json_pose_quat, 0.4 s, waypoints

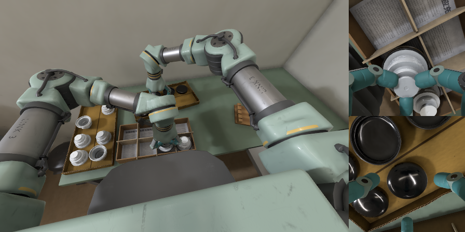R 589 -18 72, 0 0 -100, -80 -60 0, 81, tips 0 -48 146, 42 24 146, -42 25 146. L 333 -21 81, 6 1 -100, 100 0 6, 23, tips 0 19 131, 18 -10 130, -16 -10 130. Base. Camera 99 -14 591, 57 -11 -81, -19 -98 0
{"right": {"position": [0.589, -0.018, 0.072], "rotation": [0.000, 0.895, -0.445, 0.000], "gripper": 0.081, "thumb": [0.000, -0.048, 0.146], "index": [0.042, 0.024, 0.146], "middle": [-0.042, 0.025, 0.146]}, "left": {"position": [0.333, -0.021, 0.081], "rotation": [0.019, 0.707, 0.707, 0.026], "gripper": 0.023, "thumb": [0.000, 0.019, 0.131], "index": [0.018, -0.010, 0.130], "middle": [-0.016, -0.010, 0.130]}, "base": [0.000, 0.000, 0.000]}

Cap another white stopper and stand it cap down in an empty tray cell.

{"left": {"position": [0.334, -0.021, 0.053], "rotation": [0.022, 0.707, 0.707, 0.027], "gripper": 0.008, "thumb": [0.000, 0.006, 0.123], "index": [0.001, 0.000, 0.118], "middle": [0.001, 0.001, 0.117]}}
